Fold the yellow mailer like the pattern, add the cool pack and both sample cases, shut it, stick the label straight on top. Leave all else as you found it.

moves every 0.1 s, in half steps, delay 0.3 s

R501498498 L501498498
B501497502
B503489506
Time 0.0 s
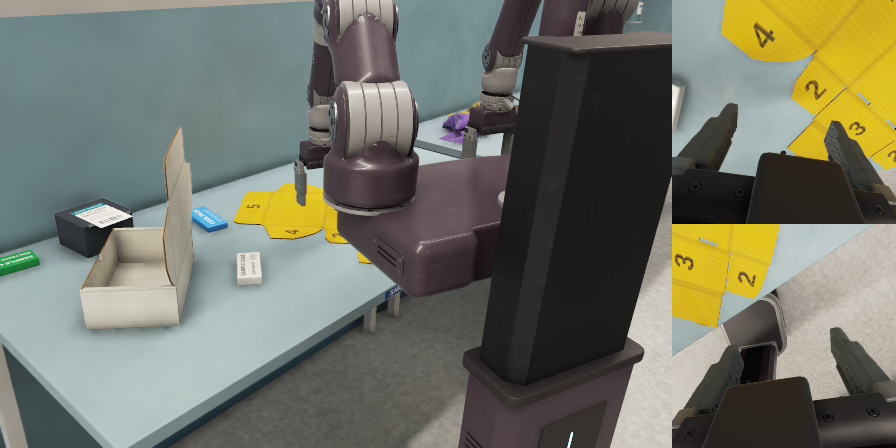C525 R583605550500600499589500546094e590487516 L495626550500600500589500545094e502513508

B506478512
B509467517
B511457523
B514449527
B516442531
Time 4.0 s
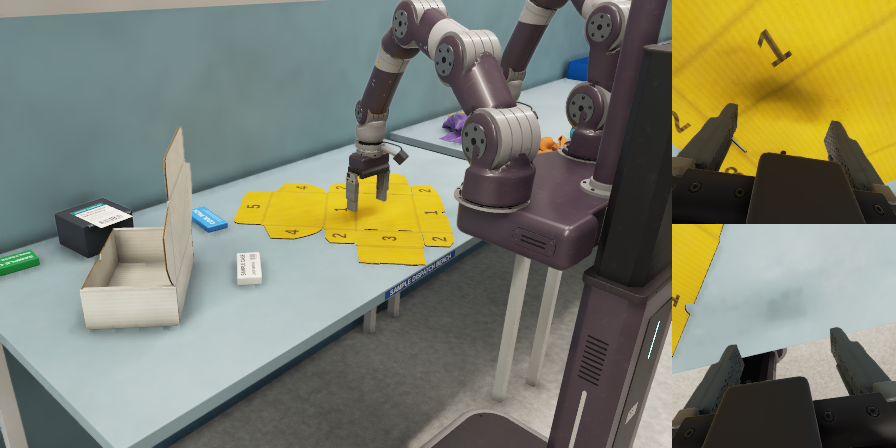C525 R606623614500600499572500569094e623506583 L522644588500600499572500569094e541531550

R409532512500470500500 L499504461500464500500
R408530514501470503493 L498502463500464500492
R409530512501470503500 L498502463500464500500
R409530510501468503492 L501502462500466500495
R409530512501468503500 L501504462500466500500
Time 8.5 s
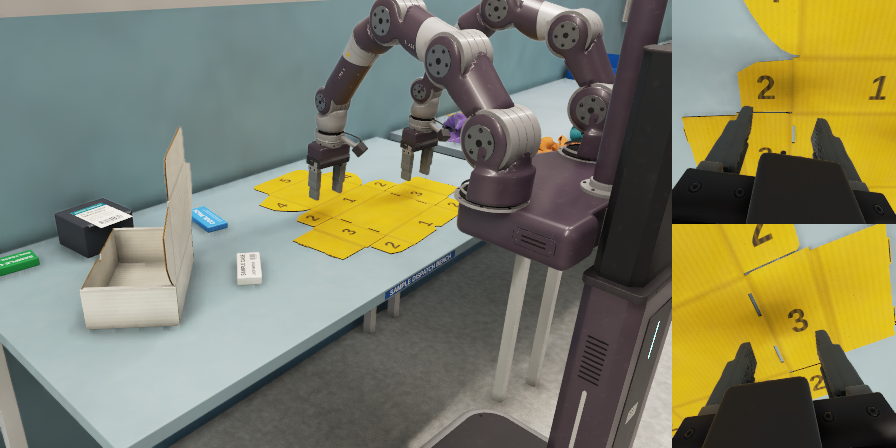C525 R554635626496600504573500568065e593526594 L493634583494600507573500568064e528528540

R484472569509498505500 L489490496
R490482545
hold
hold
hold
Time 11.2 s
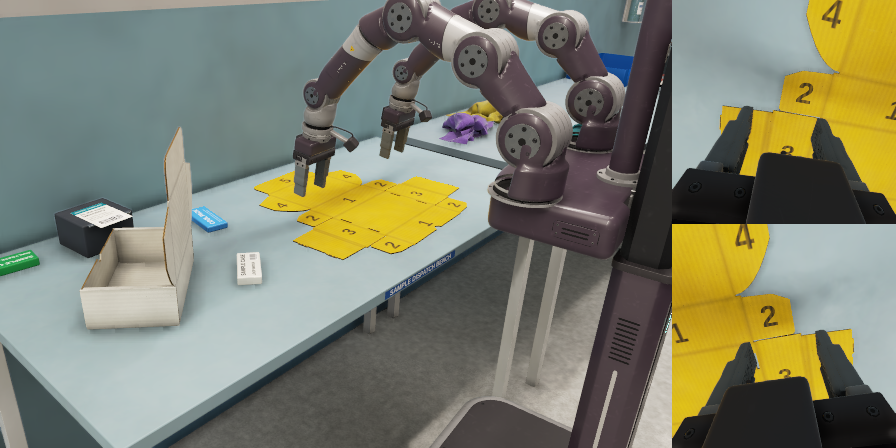C525 R541628645489599508560500580065e593528609 L488629573489599508559500580064e536526536

R494532494492496497500 L502534505499506491500
R488568491486490493500 L505568515497512484500
R486586491482488491500 L505586521497514480500
R486580491482490491500 L506580519498512482500
R495558492489494496500 L505560508500506489500
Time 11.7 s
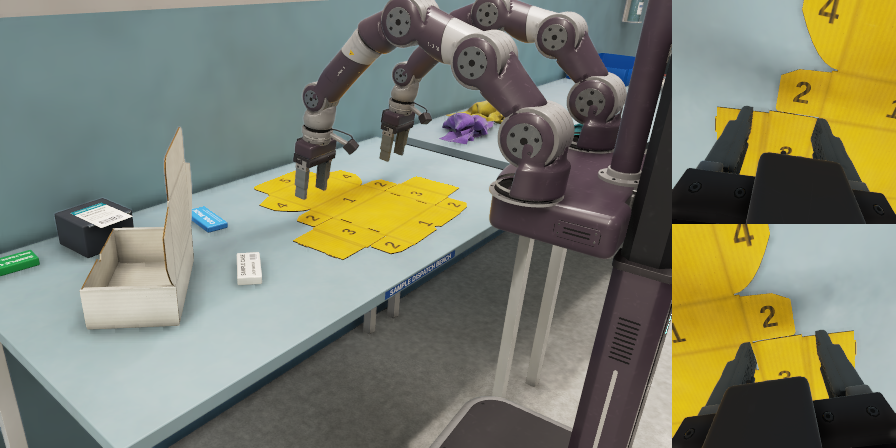C525 R540635644492600503557503582065e589535612 L488636575495600507563497578064e533533539

R501536496 L504536501
R503520497 L503518497
R503512499 L503512497
R502506501
hold
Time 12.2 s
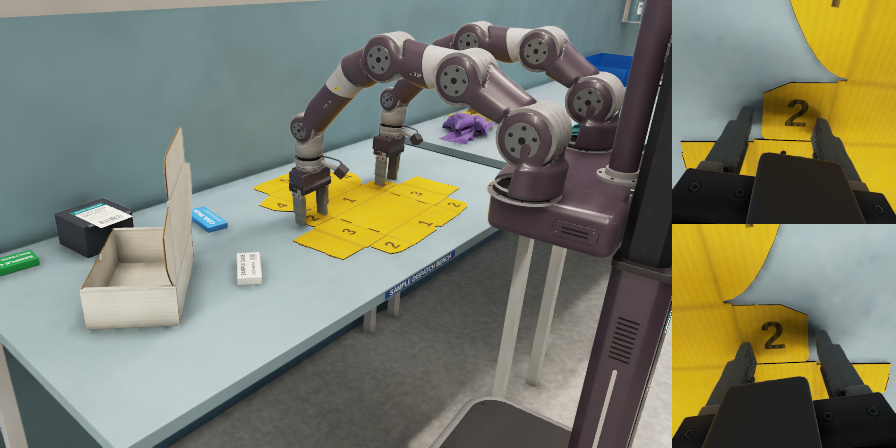C525 R538649643496600494553508585065e585547616 L489650578505600506566493575064e528546542

R500502500
hold
R499502497 L501502503
R493500491 L509502512
R485500482500498500500 L516500521
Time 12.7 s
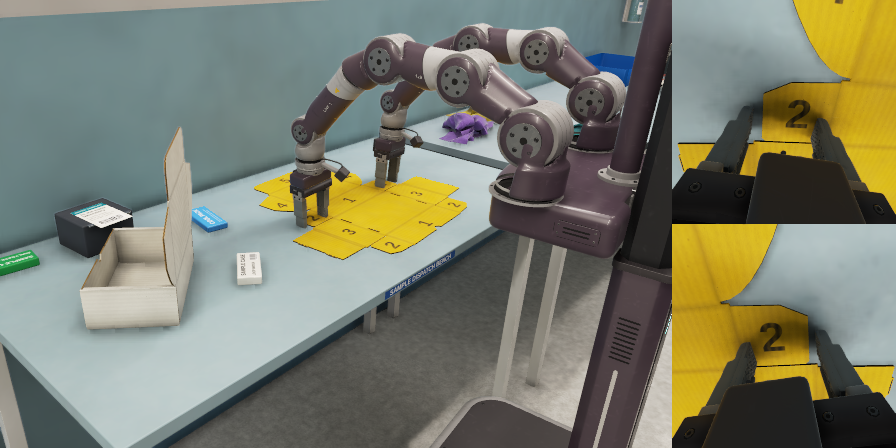C525 R538650643496600494553507584065e584548616 L489651577504600506566493575064e528547542

R487498483506498500500 L513500517500500506500
R493496491514500503497 L507496509500500513500
R495486492516500510497 L508488507506502519500
R494480487517500519500 L510480508513502522500
R492472487516502525500 L510472512520498522500
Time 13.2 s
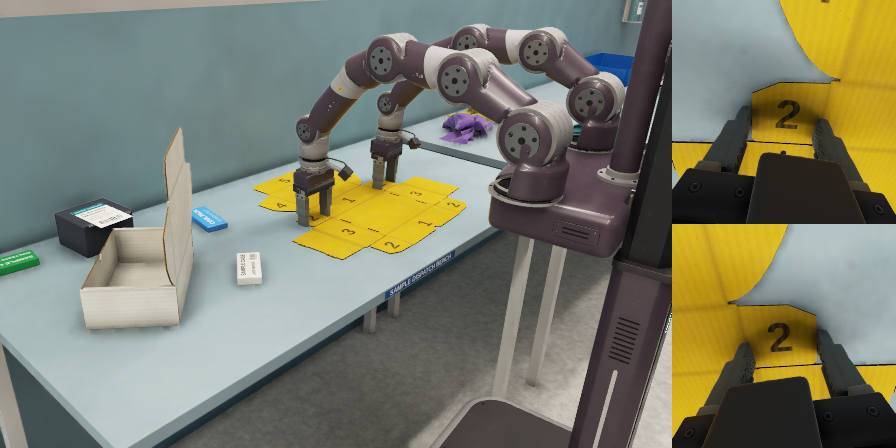C525 R537650641497600498553503585067e583548614 L490651579501600504566497575066e529547544

R489466483515506529500 L514466516522494523500
R484464479514512526500 L513466522520486522500
R480466478510516520500 L516466527518484515500
R478470473494508506500 L521470529508492495500
R476476466475498493500 L529474532499502474500
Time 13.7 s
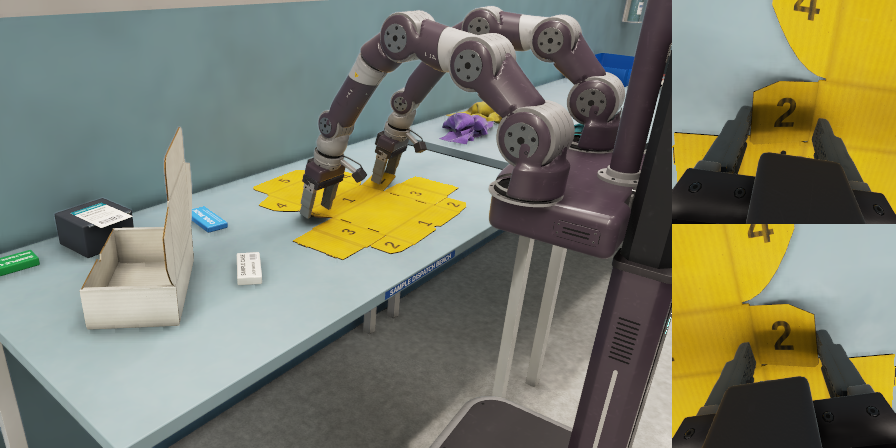C525 R535643640478596518558498581066e588536606 L491644581476596516561502579066e537534543

R469476457464494487500 L534476542499506461500
R465474449459494490493 L539474550502506458494
R465484445458494491500 L543482552504506459500
R466498447459494496481 L542496549506506460484
R469518455466496505500 L534518542514506467500
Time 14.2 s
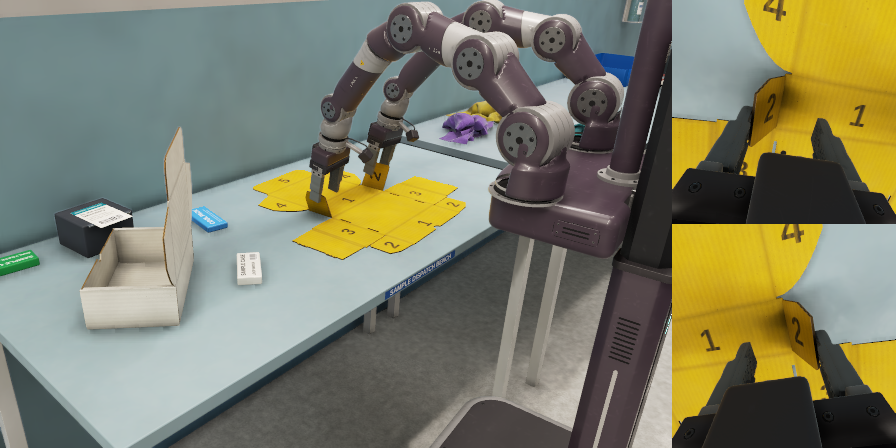C525 R528636631483599500560511580063e585535605 L498637591495598517559489580060e538533545

R476532466472498513496 L526532533521502476496
R484542475480500514500 L522542523518500485500
R490544481488500509500 L516544514512500491500
R495536490494500504500 L510536508508500496500
R499522496 L503522503
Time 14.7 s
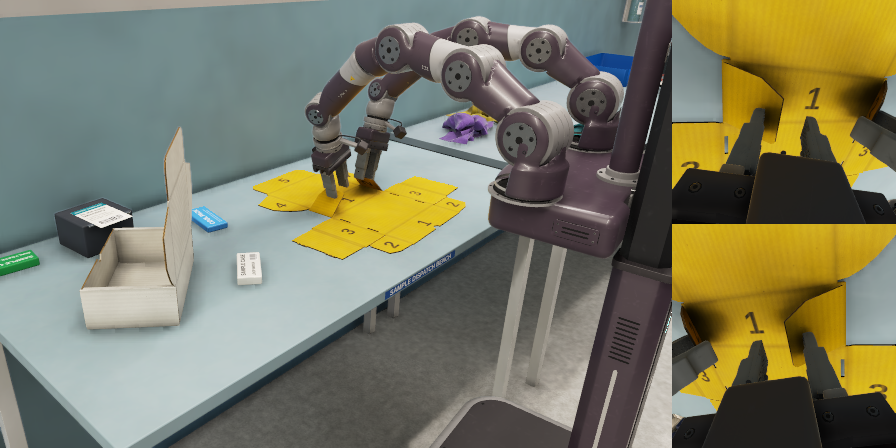C525 R520641621480594472556534575040e581546609 L505642601521594527556466575041e533544548

R503510499
hold
hold
R506482502503500499504 L498482495497500501503
R510458508506500496518 L493460489494500504517
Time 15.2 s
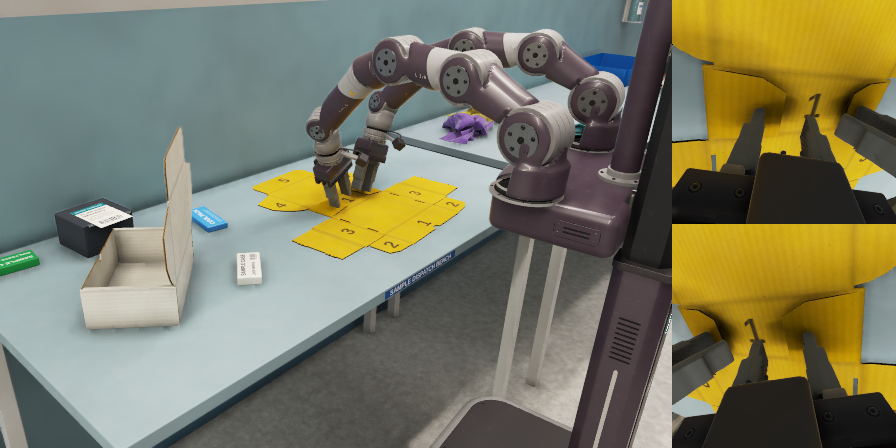C525 R519646620478593470555537574039e580550610 L506647602522593530556463574040e532548548

R517446519514500490500 L487446478486500510500
R523444525520502486505 L484444469481500517506
R525438530527502491500 L478438467485498524500
R532436530529504498500 L480438461491496526500
R560454517520506497500 L501456439491494518500
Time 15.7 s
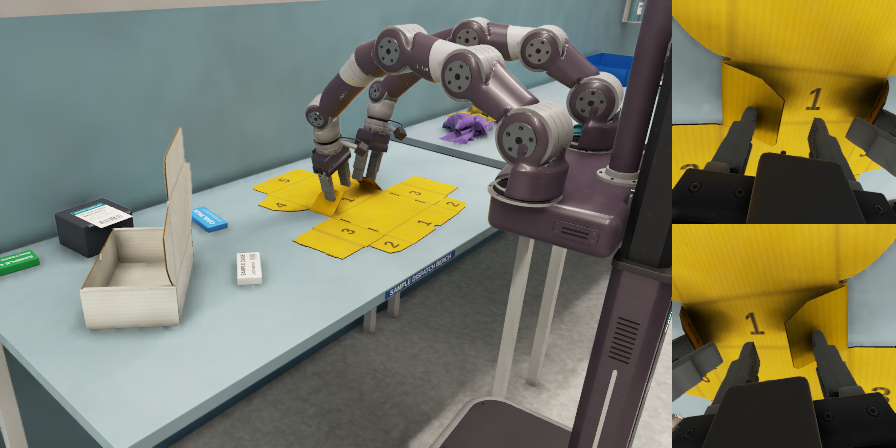C525 R522637623483596479558527577062e582542608 L503638598515596522558473577063e535540547

R589480500509506493500 L526480416490494505500
R602494488503506491500 L540494406490494498500
R604498482500506489500 L545498406490494498500
R602502477500506489500 L550502408488494498500
R601508473500504489500 L554508409488494498500
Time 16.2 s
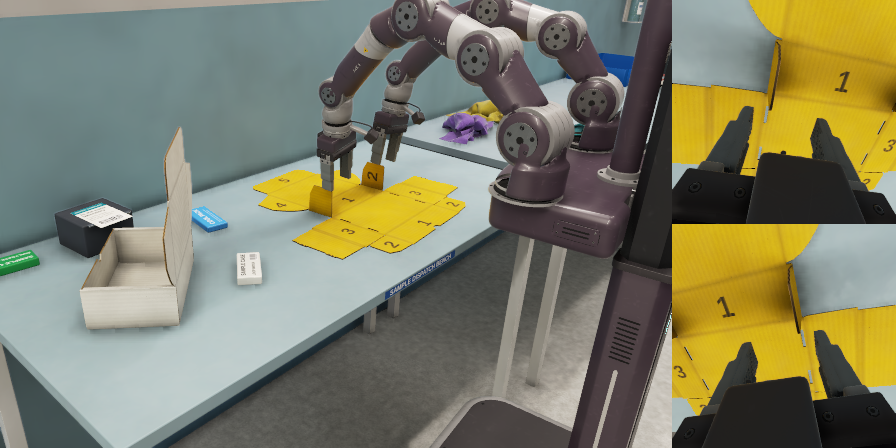C525 R537628627486599493562514578062e589528604 L504629584503599515557486581063e540526541

R599520468500504489500 L556520414491496497500
R593530466501504492500 L559530419492498497500
R589536464 L559536424
R586540463 L559540430498498499500
R569554467 L552554444e486518503
